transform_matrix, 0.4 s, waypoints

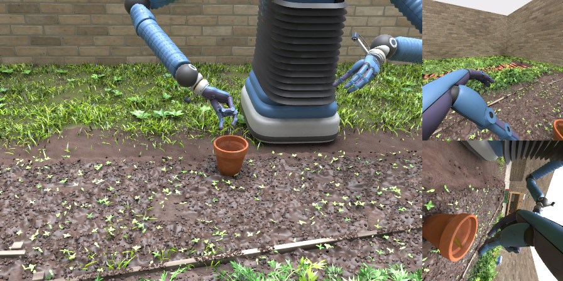R 583 -390 273, 71 22 -67, -25 97 5, 16, tips 17 20 144, 16 67 142, 5 35 81, -9 32 70. L 679 -17 452, 12 -75 -65, -96 7 -25, 116, tips 15 27 139, 24 -111 142, 6 -111 143, -9 -31 70. Camera 1914 -560 896, -89 8 -46, 8 100 2
right matrix: -0.656 -0.253 0.711 0.583 -0.135 0.966 0.219 -0.390 -0.743 0.048 -0.668 0.273; gripper: 0.016; thumb: 0.017 0.020 0.144; index: 0.016 0.067 0.142; middle: 0.005 0.035 0.081; ring: -0.009 0.032 0.070
left matrix: -0.235 -0.965 0.117 0.679 -0.656 0.068 -0.752 -0.017 0.717 -0.254 -0.649 0.452; gripper: 0.116; thumb: 0.015 0.027 0.139; index: 0.024 -0.111 0.142; middle: 0.006 -0.111 0.143; ring: -0.009 -0.031 0.070

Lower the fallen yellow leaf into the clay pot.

right matrix: -0.619 -0.259 0.742 0.569 -0.130 0.965 0.229 -0.415 -0.775 0.045 -0.630 0.333; gripper: 0.026; thumb: 0.016 0.009 0.142; index: 0.015 0.073 0.142; middle: 0.005 0.035 0.082; ring: -0.009 0.031 0.070
left matrix: -0.235 -0.965 0.117 0.680 -0.656 0.068 -0.751 -0.017 0.717 -0.253 -0.649 0.452; thumb: 0.015 0.026 0.139; middle: 0.006 -0.110 0.143; ring: -0.009 -0.031 0.071
